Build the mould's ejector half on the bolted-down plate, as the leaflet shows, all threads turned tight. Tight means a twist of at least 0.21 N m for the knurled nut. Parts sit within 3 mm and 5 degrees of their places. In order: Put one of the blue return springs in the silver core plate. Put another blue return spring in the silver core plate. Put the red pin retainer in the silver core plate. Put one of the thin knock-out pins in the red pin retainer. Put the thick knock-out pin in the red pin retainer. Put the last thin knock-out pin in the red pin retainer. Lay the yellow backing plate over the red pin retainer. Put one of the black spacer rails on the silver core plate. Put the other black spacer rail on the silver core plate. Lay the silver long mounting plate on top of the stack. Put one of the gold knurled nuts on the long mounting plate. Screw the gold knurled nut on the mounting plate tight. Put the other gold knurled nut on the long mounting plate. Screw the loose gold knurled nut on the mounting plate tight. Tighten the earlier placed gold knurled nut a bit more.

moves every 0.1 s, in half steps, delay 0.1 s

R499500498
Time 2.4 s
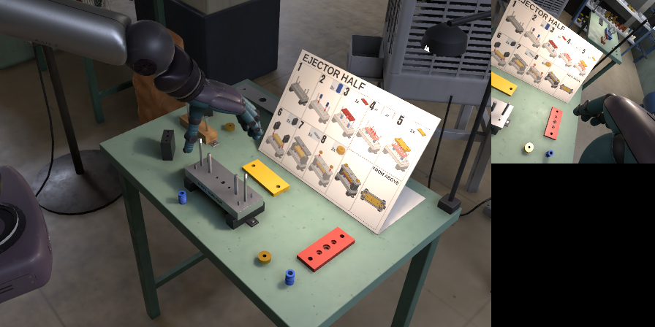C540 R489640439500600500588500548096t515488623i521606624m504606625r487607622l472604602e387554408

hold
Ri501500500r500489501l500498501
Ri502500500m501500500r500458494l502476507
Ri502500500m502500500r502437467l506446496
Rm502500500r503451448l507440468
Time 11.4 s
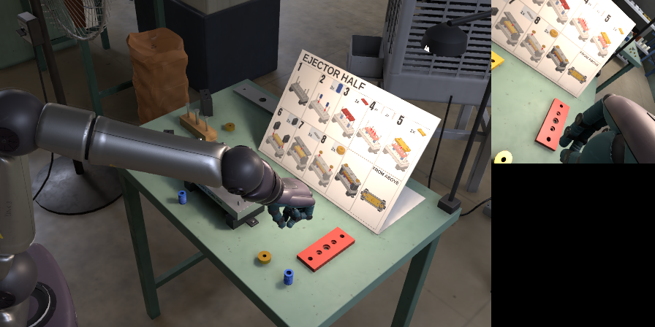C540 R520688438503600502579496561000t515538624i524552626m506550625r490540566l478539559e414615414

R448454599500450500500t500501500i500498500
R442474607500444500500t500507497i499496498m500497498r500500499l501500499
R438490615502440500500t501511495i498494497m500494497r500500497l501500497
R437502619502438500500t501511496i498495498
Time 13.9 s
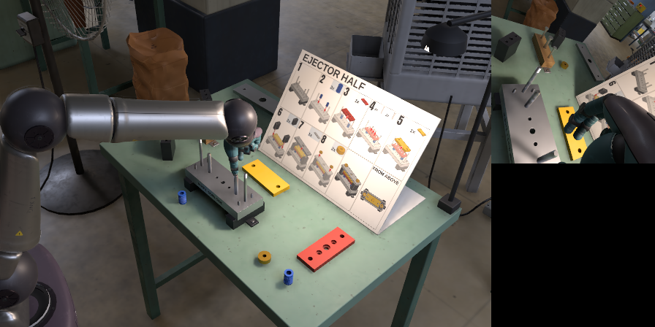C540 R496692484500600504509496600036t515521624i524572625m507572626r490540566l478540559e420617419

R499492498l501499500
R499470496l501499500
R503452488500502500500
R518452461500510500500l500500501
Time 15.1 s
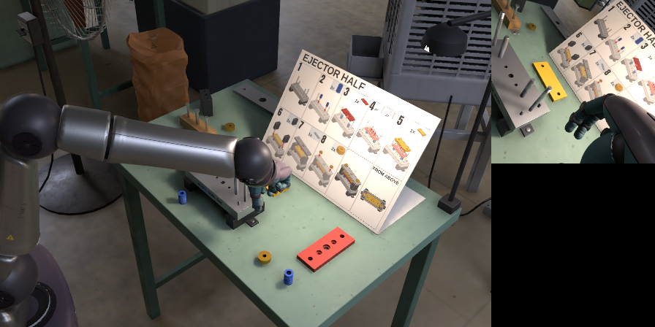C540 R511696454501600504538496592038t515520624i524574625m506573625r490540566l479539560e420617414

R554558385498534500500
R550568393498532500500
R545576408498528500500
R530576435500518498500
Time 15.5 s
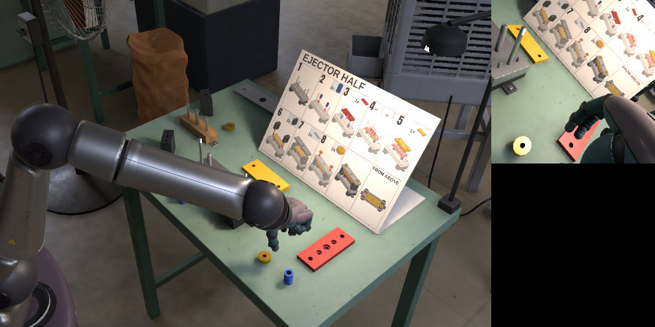C540 R521706436501600503555497583038t515520624i524574625m506573625r490540566l479539560e426619411

R515566462500510498500
R504544482
hold
hold
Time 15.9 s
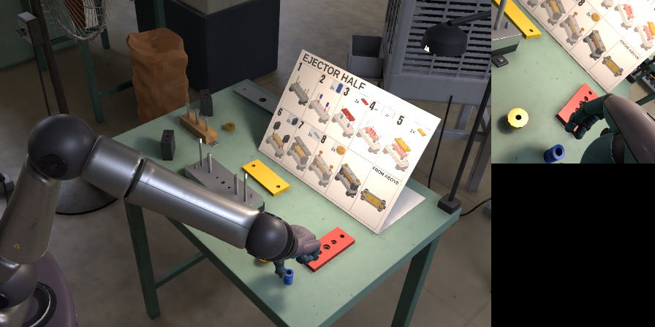C540 R524716429502600503560496580038t515520624i524574625m506573625r490540566l479539560e432623409

hold
hold
R500516502t500505500i500496500m500495500
R501532504
R501540504t500505500i500496500m500495500
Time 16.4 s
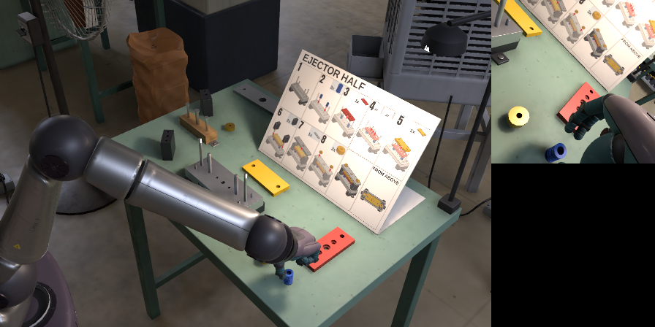C540 R524718429502600503560496580033t515523624i524571625m506571626r490540566l479539560e433623409

R500534502t500504500i500496500m500495500
R498522500t500504500i500496500m500495500
Rt500504500i500496500m500494500
R498502500t500504500i500496500m500494500
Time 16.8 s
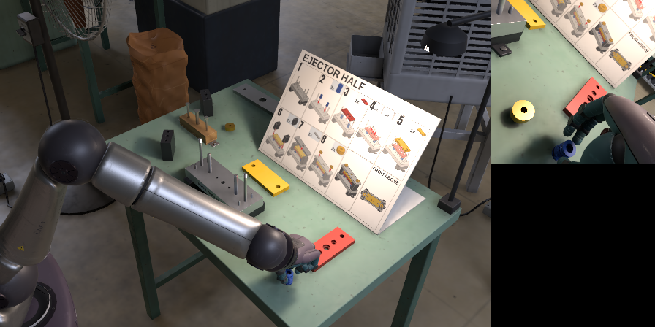C540 R524723430502600503560496580022t515528624i524566625m506564626r490540566l479539560e436625408

Rt500504500i500496500m500494500
Rt500504500i500496500m500494500
Rt500504500i500496500m500494499
Rt500501500i499500500m500498499
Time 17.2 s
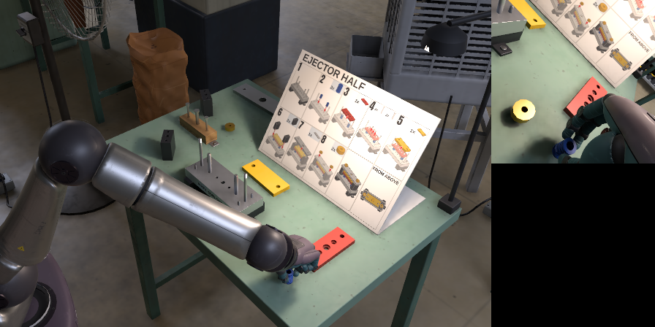C540 R524723430502600503560496580013t515531625i524562625m506558626r490540566l479539560e436625408

Rt500507498i499498499m500497498r500500499l500500499
Rt501512496i499496498m500495497r500500497l501500497
R498494500t501515495i499494498m499493497
R496476499r500500497l501500497
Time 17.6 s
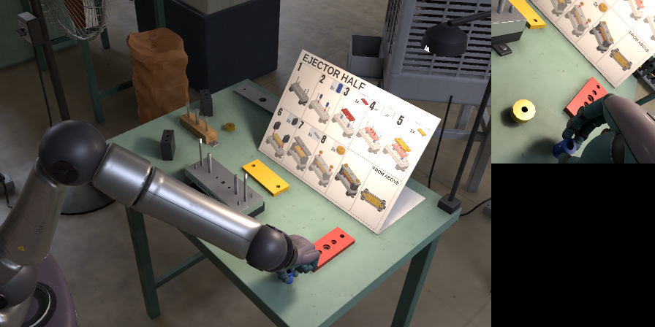C540 R524724430502600503560496580011t516533624i524562625m507557625r490540564l479539558e436625408

R497452497i499493498r500500497
R496430499t500513496r500500497l500500498
R495416503t500508498i499494499m500496498r500500497l500500498
R494408507500498502500r500500497l500501498
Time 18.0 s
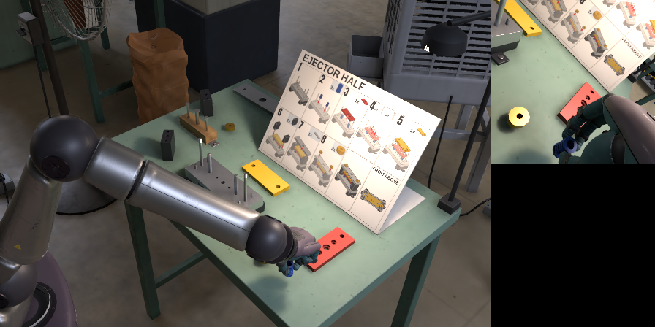C540 R524716430502600503560496580010t516534624i524562625m505556625r490540561l479539555e433623409

R493402513500496502500r500501497l500501498
R489400520500492500500t500510497i499495498l500501498e466484514
R483400527500488500500
R479402538500484500500r500501499l500501498
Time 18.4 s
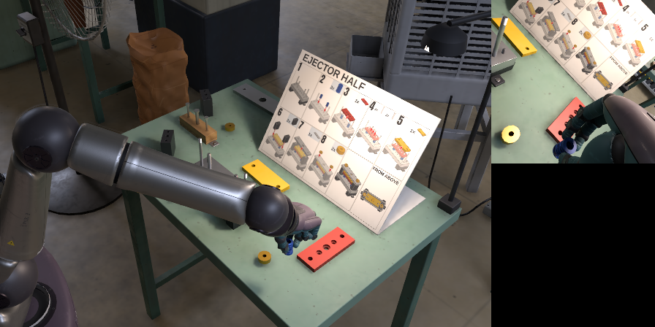C540 R523700432502600503558497582011t516533624i524561625m505556625r490541558l478541552e427620410

R471408551500480500500
R463420567500474500500
R456432582500468500500t500509497r499501499
R450454597500464500500
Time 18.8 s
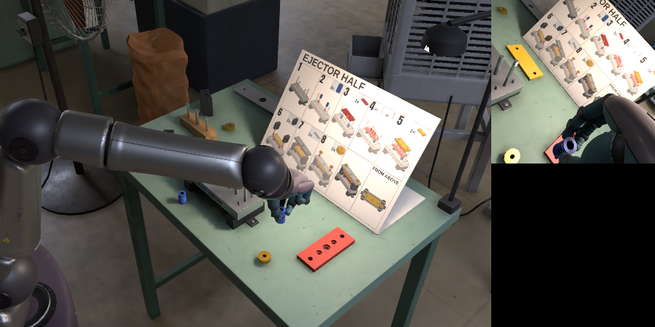C540 R518685441502600503547497588011t515533624i524562625m505556625r490541557l478542551e421618412

R445474608500460500500
R442490616502456500500
R439502619502454500500
R436510621500454500500
